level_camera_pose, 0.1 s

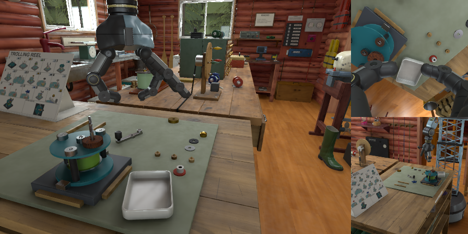R -104 136 467, 1 100 0, 94 -1 34, 38, tips 0 -32 158, 30 124 157, 0 29 160, -30 125 157. Camera 1223, 0 35 93, 100 -1 0
R474534367501600500594499534038t500500500i500500500m500500500r500500500

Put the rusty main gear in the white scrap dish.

R464533359500600500591500540038r500499501
